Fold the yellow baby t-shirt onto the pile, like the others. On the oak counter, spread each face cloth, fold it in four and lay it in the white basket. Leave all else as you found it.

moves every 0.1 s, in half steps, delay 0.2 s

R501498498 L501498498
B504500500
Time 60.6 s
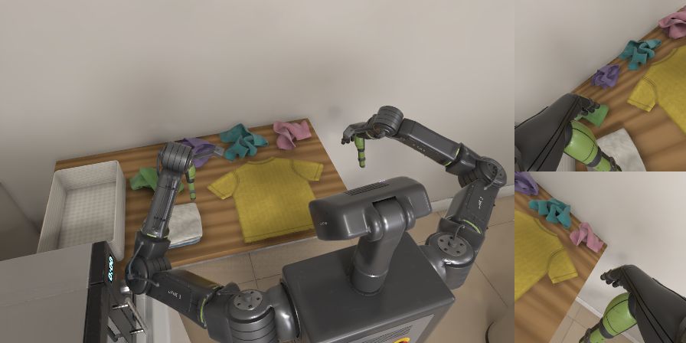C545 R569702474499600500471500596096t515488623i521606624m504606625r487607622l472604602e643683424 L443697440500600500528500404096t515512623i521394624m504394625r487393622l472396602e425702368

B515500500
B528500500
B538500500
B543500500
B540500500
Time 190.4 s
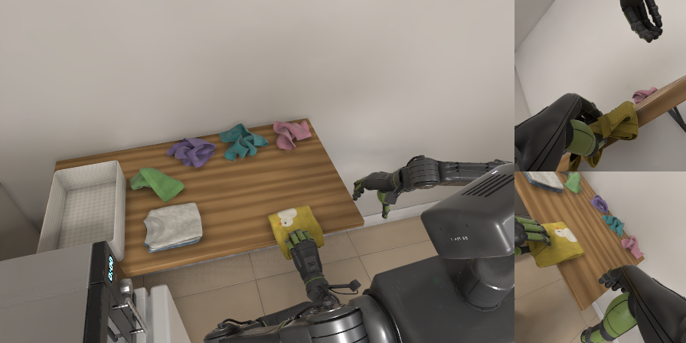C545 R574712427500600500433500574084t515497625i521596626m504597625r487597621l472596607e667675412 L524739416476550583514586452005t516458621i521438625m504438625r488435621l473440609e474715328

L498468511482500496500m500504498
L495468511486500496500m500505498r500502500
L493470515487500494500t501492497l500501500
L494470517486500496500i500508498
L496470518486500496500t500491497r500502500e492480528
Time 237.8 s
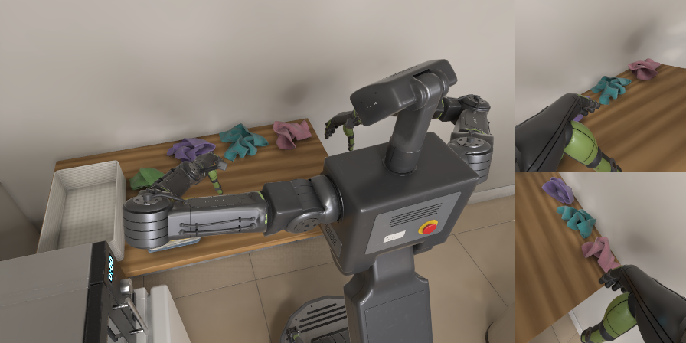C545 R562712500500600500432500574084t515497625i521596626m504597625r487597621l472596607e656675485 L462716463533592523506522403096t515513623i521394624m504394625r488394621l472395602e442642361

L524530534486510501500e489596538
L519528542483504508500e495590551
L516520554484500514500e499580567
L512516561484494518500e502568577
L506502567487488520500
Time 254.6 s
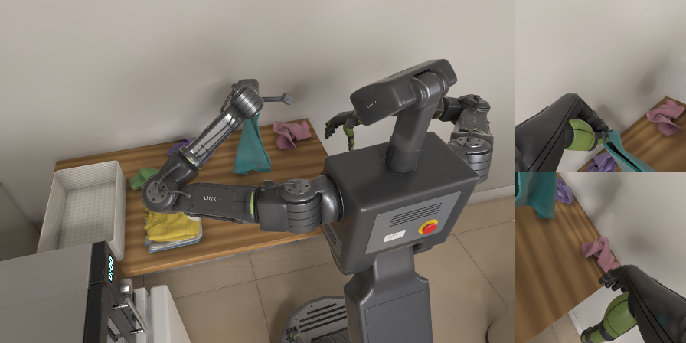C545 R562712500500600500432500574084t515497625i521596626m504597625r487597621l472596607e656675485 L490661483498591542504542409000t513463626i520448626m504449626r488453622l472451609e439665398

hold
hold
hold
hold
hold
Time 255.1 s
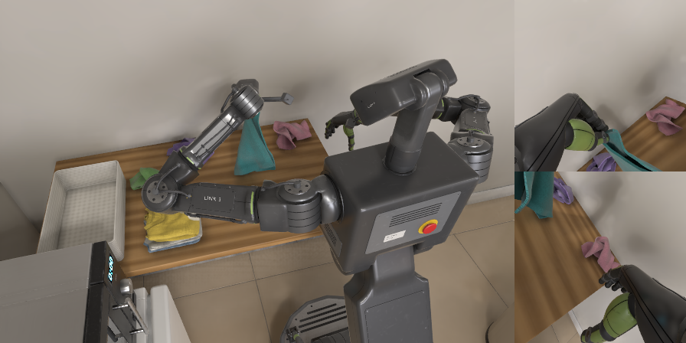C545 R562712500500600500432500574084t515497625i521596626m504597625r487597621l472596607e656675485 L490661483498591542504542409000t513463626i520448626m504449626r488453622l472451609e439665398

hold
hold
hold
hold
hold
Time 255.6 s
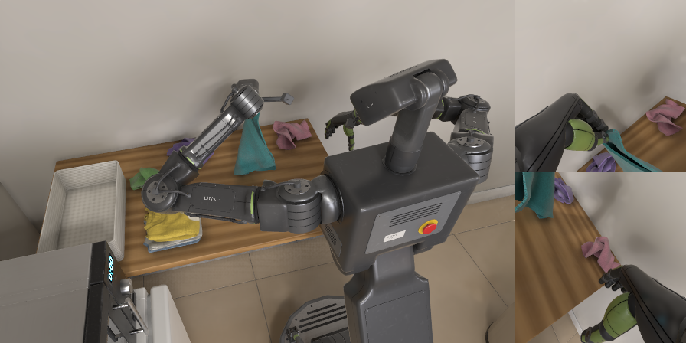C545 R562712500500600500432500574084t515497625i521596626m504597625r487597621l472596607e656675485 L490661483498591542504542409000t513463626i520448626m504449626r488453622l472451609e439665398

hold
hold
hold
hold
hold
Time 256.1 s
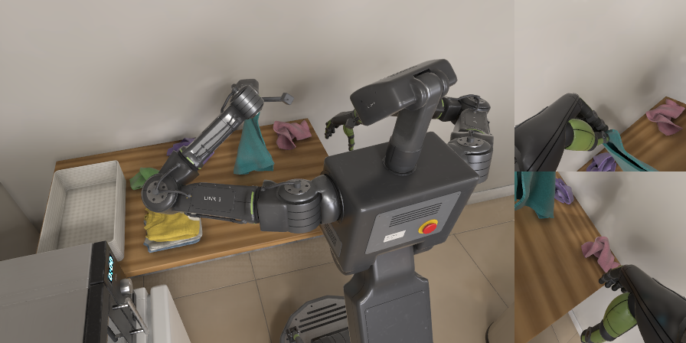C545 R562712500500600500432500574084t515497625i521596626m504597625r487597621l472596607e656675485 L490661483498591542504542409000t513463626i520448626m504449626r488453622l472451609e439665398

hold
hold
hold
hold
hold
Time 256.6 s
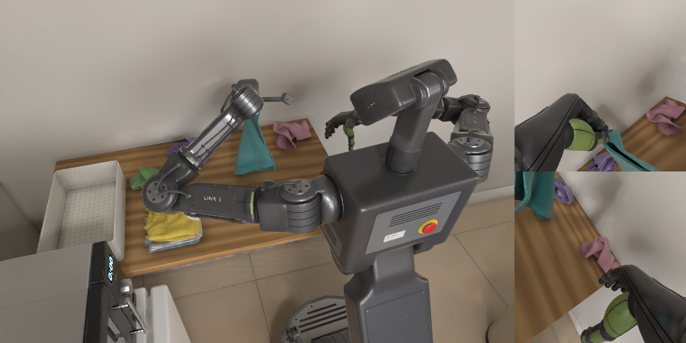C545 R562712500500600500432500574084t515497625i521596626m504597625r487597621l472596607e656675485 L490661483498591542504542409000t513463626i520448626m504449626r488453622l472451609e439665398

hold
hold
hold
hold
hold
